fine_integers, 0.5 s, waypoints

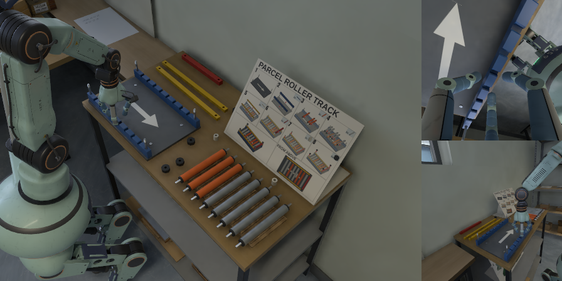R 221 157 68, -3 -1 -100, -98 -19 3, 45, tips 0 -30 147, 26 15 147, -27 15 147. Base. Camera 83 -930 1108, 28 60 -75, 90 -43 0
22119,15732,6840,24010,-19895,-303,4452,0,-3005,14685,2580,1535,14676,-2665,1526,14701,0,0,0

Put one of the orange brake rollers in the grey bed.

26548,9515,9730,12342,-28507,27,4465,0,-3015,14684,2555,1535,14681,-2659,1524,14707,-5,-13,0
